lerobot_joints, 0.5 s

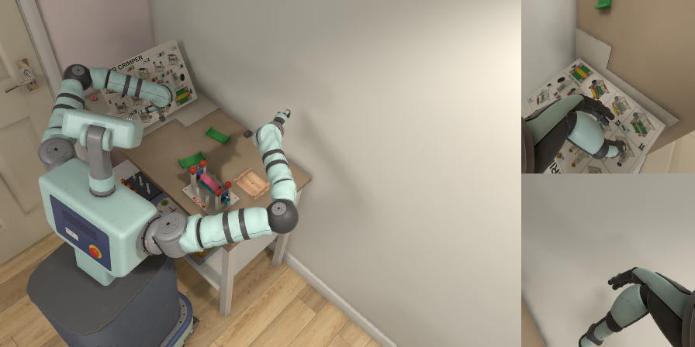R joints 107 81 -84 105 -140 50 -130, 647 -238 313, 47 7 -88, 87 13 48, 81, tips 13 -10 103, 18 89 104, 3 90 105. L joints 107 62 -97 99 115 -123 84, 523 308 159, -42 67 -61, -88 -14 46, 36, tips 13 -15 104, 20 -64 105, 6 -64 105. Torso joints 196. Base. Camera -327 -680 1363, 56 28 -78, 55 -83 9
{"right_j1.pos": 106.8, "right_j2.pos": 80.8, "right_j3.pos": -83.5, "right_j4.pos": 104.9, "right_j5.pos": -139.7, "right_j6.pos": 50.4, "right_j7.pos": -130.3, "right_grip.pos": 100, "right_thumb_x.pos": 12.6, "right_thumb_y.pos": -10.4, "right_thumb_z.pos": 103.3, "right_index_x.pos": 17.8, "right_index_y.pos": 89.0, "right_index_z.pos": 104.3, "right_middle_x.pos": 3.4, "right_middle_y.pos": 89.6, "right_middle_z.pos": 105.3, "left_j1.pos": 106.5, "left_j2.pos": 61.6, "left_j3.pos": -97.1, "left_j4.pos": 98.9, "left_j5.pos": 115.2, "left_j6.pos": -123.2, "left_j7.pos": 83.6, "left_grip.pos": 45, "left_thumb_x.pos": 12.5, "left_thumb_y.pos": -15.1, "left_thumb_z.pos": 104.4, "left_index_x.pos": 20.3, "left_index_y.pos": -63.8, "left_index_z.pos": 105.4, "left_middle_x.pos": 5.5, "left_middle_y.pos": -63.8, "left_middle_z.pos": 105.4, "t1.pos": 195.9, "forward.pos": 0.0, "left.pos": 0.0, "turn_left.pos": 0.0}

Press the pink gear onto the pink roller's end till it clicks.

{"right_j1.pos": 106.8, "right_j2.pos": 80.8, "right_j3.pos": -83.5, "right_j4.pos": 105.0, "right_j5.pos": -139.8, "right_j6.pos": 50.5, "right_j7.pos": -130.2, "right_grip.pos": 100, "right_thumb_x.pos": 12.6, "right_thumb_y.pos": -10.3, "right_thumb_z.pos": 103.3, "right_index_x.pos": 17.8, "right_index_y.pos": 89.0, "right_index_z.pos": 104.3, "right_middle_x.pos": 3.4, "right_middle_y.pos": 89.6, "right_middle_z.pos": 105.3, "left_j1.pos": 108.5, "left_j2.pos": 68.1, "left_j3.pos": -94.8, "left_j4.pos": 100.1, "left_j5.pos": 116.3, "left_j6.pos": -122.6, "left_j7.pos": 79.8, "left_grip.pos": 45, "left_thumb_x.pos": 12.7, "left_thumb_y.pos": -15.2, "left_thumb_z.pos": 104.4, "left_index_x.pos": 20.3, "left_index_y.pos": -63.9, "left_index_z.pos": 105.4, "left_middle_x.pos": 5.5, "left_middle_y.pos": -63.9, "left_middle_z.pos": 105.3, "t1.pos": 195.9, "forward.pos": 0.0, "left.pos": 0.2, "turn_left.pos": 0.0}
